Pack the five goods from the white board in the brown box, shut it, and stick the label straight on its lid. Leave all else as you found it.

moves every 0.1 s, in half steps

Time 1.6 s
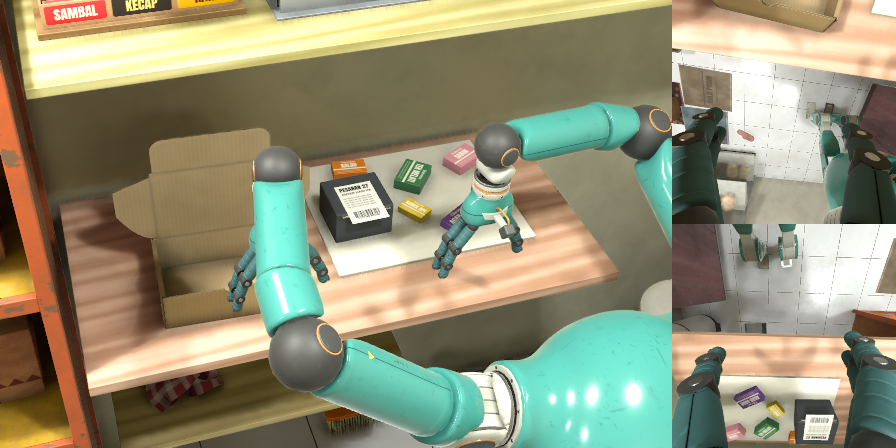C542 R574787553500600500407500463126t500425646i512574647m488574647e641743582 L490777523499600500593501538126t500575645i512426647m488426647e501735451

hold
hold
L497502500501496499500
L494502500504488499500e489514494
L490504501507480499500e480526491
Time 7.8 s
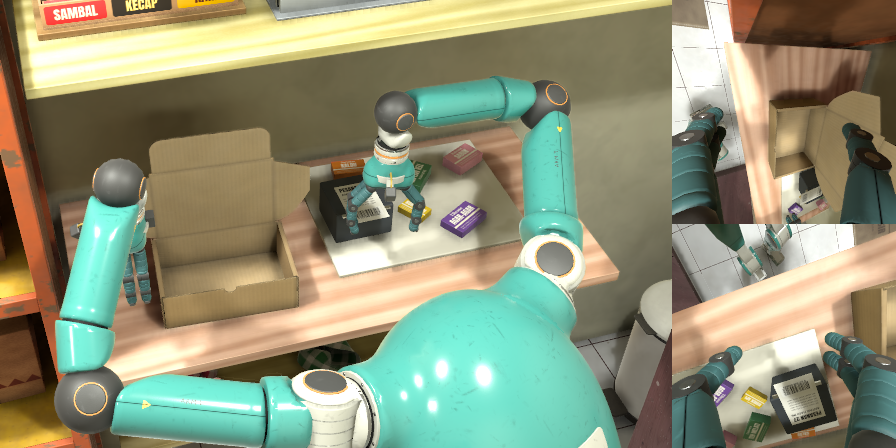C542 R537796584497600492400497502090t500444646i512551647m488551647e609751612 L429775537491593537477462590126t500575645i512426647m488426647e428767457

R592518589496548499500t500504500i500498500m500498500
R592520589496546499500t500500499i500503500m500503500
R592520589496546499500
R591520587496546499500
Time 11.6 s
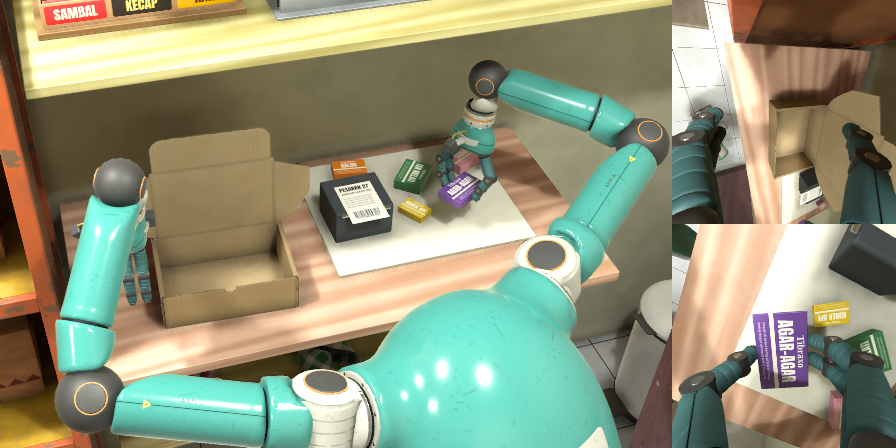C542 R574804621489599489429500571051t500464645i512532647m488532646e648761598 L430775537491593536477462590126t500575645i512426647m488426647e428767457

R401470451500522500500
R387490445500526500500
R382502442500530500500
R383502441500530503500e405484537
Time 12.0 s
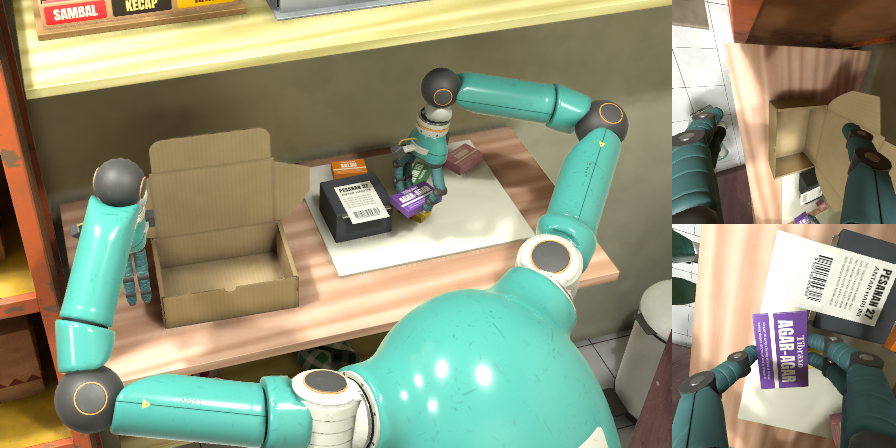C542 R549802609488599492445500583051t500464645i512532647m488532646e632758608 L429775537491593536477463590126t500575645i512426647m488426647e428767457

R382500439500530503500e398480530
R382500439499530501500e387482524
R380500441499528501500e381484516
R380500444499526501500e378482504
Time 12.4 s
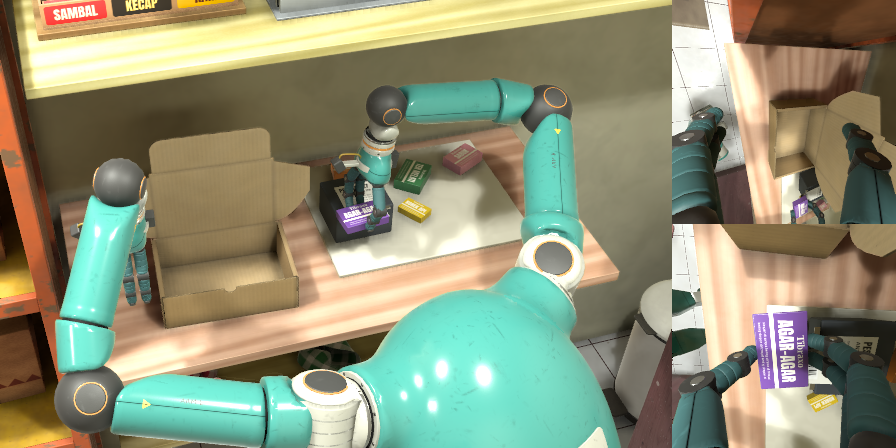C542 R523802596486599494464501593051t500464645i512532647m488532646e607754613 L430775537491593536477463590126t500575645i512426647m488426647e428767458

R379500448500522503500e376484493
R379500454501518501500e377488483
R376500459e376494473
R373500465500506503500e377498463
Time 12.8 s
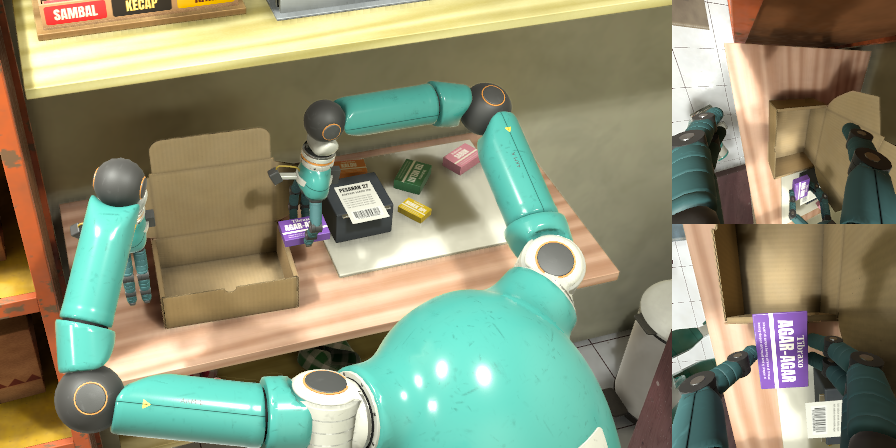C542 R495802586486599496474500597051t500464645i512532647m488532646e578751609 L430775537491593536477463590126t500575645i512426647m488426647e428767458

R373502468e382504454
R374502469e382510442
R377502472e385514431
R380502472e389516418
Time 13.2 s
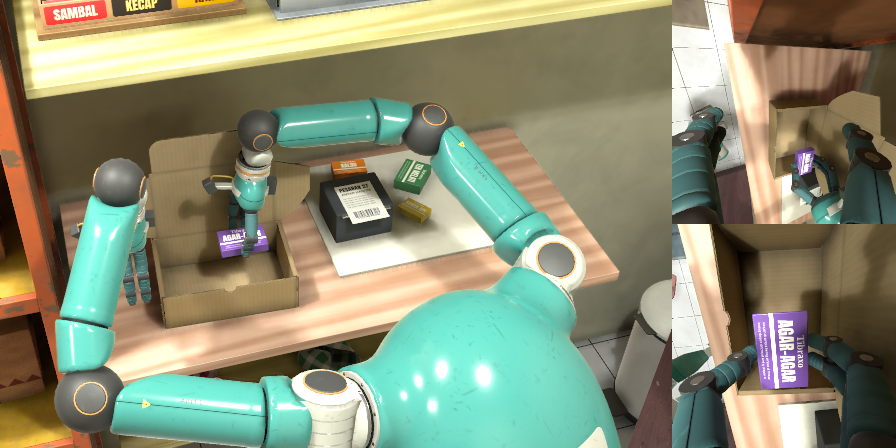C542 R467802579485599496476501597051t500464645i512532647m488532646e552753596 L429775537491593536477463590126t500575645i512426647m488426647e428767458

R391518475
R407540479
R441564488501500501500
R475582497
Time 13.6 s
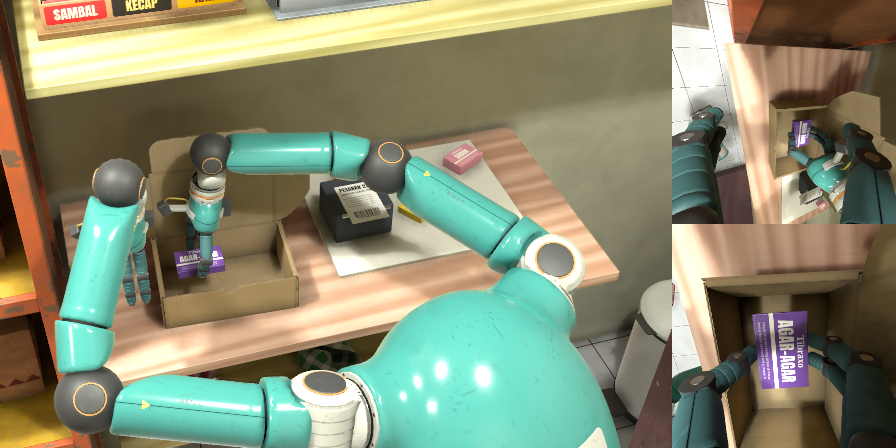C542 R450813574485599496476500597051t500464645i512532647m488532646e533761579 L429775537491593536477462590126t500575645i512426647m488426647e428767458

R494580503
R500568503e504528516
R501550501e501516510
R500532500500498500500
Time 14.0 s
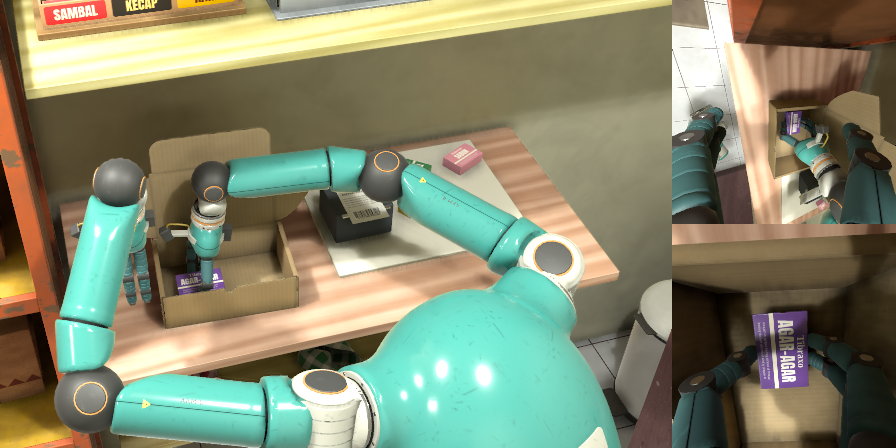C542 R450826575485599496476500597051t500464645i512532647m488532646e533768582 L429775537491593537477462590126t500575645i512426647m488426647e428767457

R500518500
hold
hold
hold
R500496500t500508499i500494499m500495499
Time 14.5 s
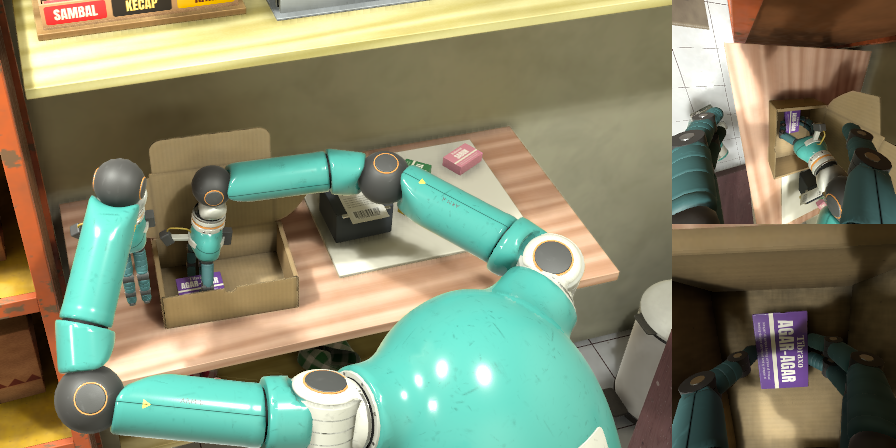C542 R450828575485599496475500597051t500464645i512532647m488532646e533769582 L430775537491593536477462590126t500575645i512426647m488426647e428767457

Rt500503500i500498500m500498500
R500494500t500499500i500501500m500501500
R500492500t500498500i500502500m500502500
R500476500t500497500i500503500m500503500
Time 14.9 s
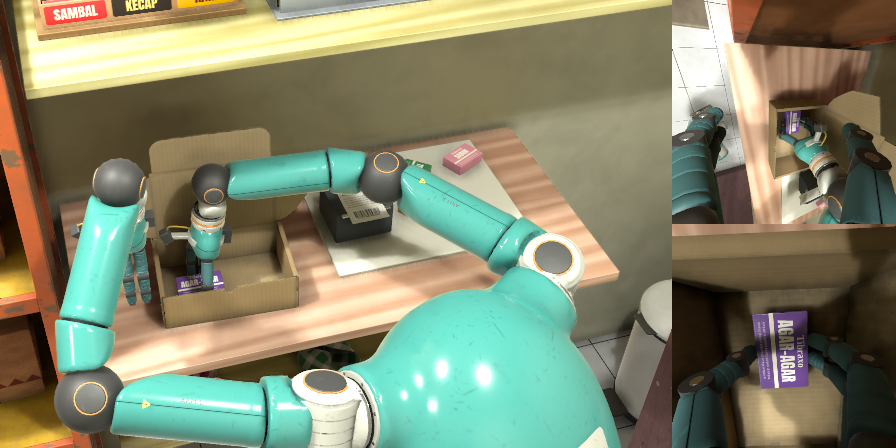C542 R450827575485599496475500597054t500462645i512533647m488534647e533769582 L429775537491593536477462590126t500575645i512426647m488426647e428767457

R501454501t500496500i500504500m500504500
R504422501t500490500i500512500m500512500
R514406503t500484500i500518500m500518500
R545414506t500488500
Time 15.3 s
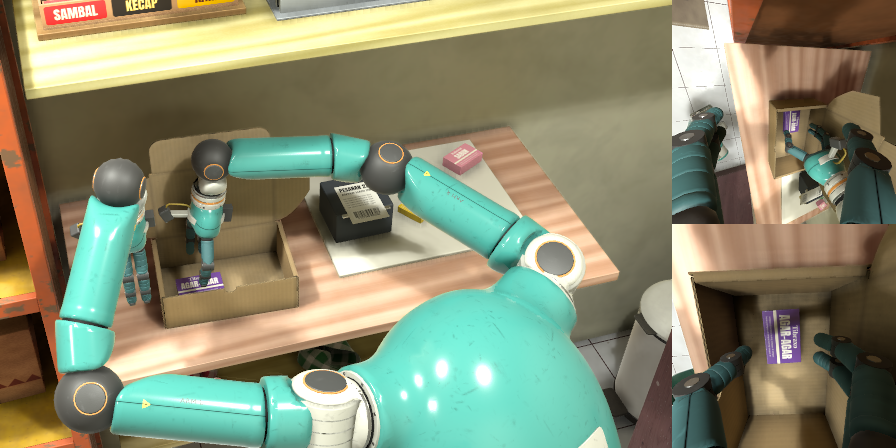C542 R452811575485599496475500597075t500452646i512544647m488544647e534761581 L429775537491593536477462590126t500575645i512426647m488426647e428767457

R581440511e571446564
R605470515
R614490517
R621500515
